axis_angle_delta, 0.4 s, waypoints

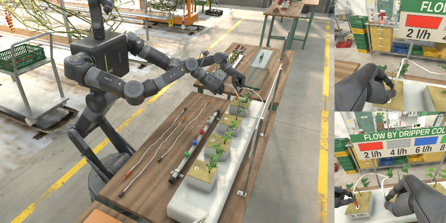R 652 140 275, 25 59 -77, 92 -38 0, 0, tips 15 37 125, 17 54 126, 6 44 68, -10 41 61, -21 40 55. L 712 292 208, 26 -58 -77, -91 -42 1, 0, tips 15 -39 125, 16 -57 126, 6 -44 69, -10 -41 61, -21 -40 55. Base. Camera 953 -1012 917, -40 73 -56, 88 47 -1

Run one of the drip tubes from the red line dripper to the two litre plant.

right position: 0.0 0.0 0.0; gripper: 0.0; thumb: 0.1 0.9 -0.3; index: 0.1 -1.0 -0.3; middle: 0.0 0.0 0.0; ring: 0.0 0.0 0.0; little: 0.1 0.0 0.0
left position: -0.5 0.8 -1.6; thumb: 0.1 -0.9 -0.3; index: 0.1 0.9 -0.4; middle: 0.0 0.0 0.0; ring: -0.1 0.0 0.1; little: 0.0 0.0 0.0
base: 0.0 0.0 0.0
